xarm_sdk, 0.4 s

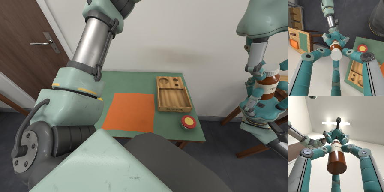R 429 -80 347, -31 45 84, 83 -30 47, 30, tips 0 -21 146, 20 11 145, -21 12 146. L 417 -49 398, 22 -49 -84, -90 23 -37, 26, tips 0 26 146, 20 -12 146, -12 -7 147. Base. Head 37 47. Camera 89 47 522, 54 41 -73, 60 -80 0
right.set_servo_cartesian([429.4, -80.0, 347.3, 29.1, -16.1, -118.9])
right.set_gripper_position(177)
right.move_thumb(0.0, -21.4, 146.0)
right.move_index(20.0, 11.2, 145.5)
right.move_middle(-21.2, 11.7, 146.0)
left.set_servo_cartesian([416.6, -48.7, 398.1, -156.4, -22.9, -114.3])
left.set_gripper_position(153)
left.move_thumb(0.0, 25.9, 146.3)
left.move_index(19.7, -11.6, 146.3)
left.move_middle(-11.8, -6.6, 147.1)
base.move(0.0, 0.0, 0.0)
head.move(37.2, 47.1)

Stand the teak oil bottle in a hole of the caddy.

right.set_servo_cartesian([429.6, -79.6, 347.5, 29.1, -16.2, -119.0])
right.set_gripper_position(86)
right.move_thumb(-1.0, -3.4, 137.0)
right.move_index(-0.1, -0.8, 134.5)
right.move_middle(-0.2, -0.4, 135.0)
left.set_servo_cartesian([416.3, -49.0, 398.1, -156.4, -22.9, -114.3])
left.set_gripper_position(30)
left.move_thumb(0.0, 13.5, 141.9)
left.move_index(4.1, -2.3, 138.5)
left.move_middle(2.9, 1.5, 137.3)
base.move(0.0, -0.2, 0.0)
